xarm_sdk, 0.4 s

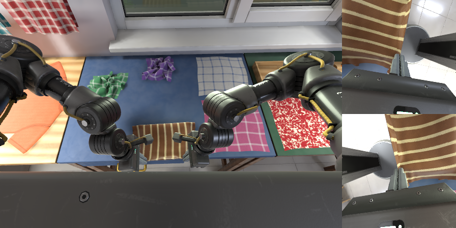R 266 -58 841, -7 31 -95, 100 6 -6, 2. L 255 102 842, -4 -31 -95, -100 -6 6, 2. Base. Head 0 62. Camera 115 0 1474, 47 0 -88, 0 -100 0
right.set_servo_cartesian([265.9, -57.9, 841.4, -176.6, -18.2, 92.4])
right.set_gripper_position(15)
left.set_servo_cartesian([254.7, 102.3, 842.3, 176.3, -18.0, -85.2])
left.set_gripper_position(15)
base.move(0.0, 0.0, 0.0)
head.move(-0.1, 61.9)

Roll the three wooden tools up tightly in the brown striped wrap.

right.set_servo_cartesian([263.9, -58.6, 811.6, -172.2, -18.2, 91.1])
right.set_gripper_position(30)
left.set_servo_cartesian([252.1, 102.4, 812.0, 171.9, -17.8, -83.9])
left.set_gripper_position(30)
head.move(-0.2, 62.0)
